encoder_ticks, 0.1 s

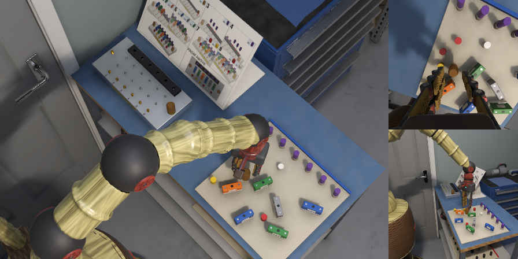R joints 2 16 30 89 0 44 -34, 608 -22 88, 0 0 -100, 52 -85 0, 39. Torso joints 249. Camera 185 -400 1658, 22 33 -92, 80 -60 -3
2075,2236,2392,3063,2052,2544,1659,39,249

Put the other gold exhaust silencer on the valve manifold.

2075,2239,2395,3062,2052,2539,1661,39,249
